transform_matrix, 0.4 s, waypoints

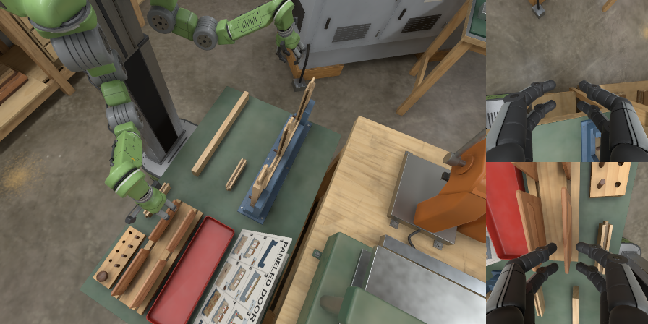R 377 -430 124, 12 0 -99, -99 1 -12, 29, tips 18 -23 147, 18 22 146, -18 22 147, -18 -23 146. L 496 390 170, 26 25 -94, 97 -7 25, 34, tips 19 25 146, 18 -25 146, -18 -26 147, -18 25 147. Base. Camera 712 -497 972, -19 38 -91, 88 47 1
right matrix: -0.006 -0.992 0.124 0.377 -1.000 0.006 -0.002 -0.430 0.001 -0.124 -0.992 0.124; gripper: 0.029; thumb: 0.018 -0.023 0.147; index: 0.018 0.022 0.146; middle: -0.018 0.022 0.147; ring: -0.018 -0.023 0.146
left matrix: 0.002 0.967 0.255 0.496 0.967 -0.066 0.245 0.390 0.254 0.246 -0.935 0.170; gripper: 0.034; thumb: 0.019 0.025 0.146; index: 0.018 -0.025 0.146; middle: -0.018 -0.026 0.147; ring: -0.018 0.025 0.147
base: 0.000 0.000 0.000

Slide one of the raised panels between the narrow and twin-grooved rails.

right matrix: -0.006 -0.993 0.119 0.383 -1.000 0.006 0.000 -0.430 -0.001 -0.119 -0.993 0.085; middle: -0.018 0.023 0.147; ring: -0.018 -0.023 0.147
left middle: -0.018 -0.025 0.146
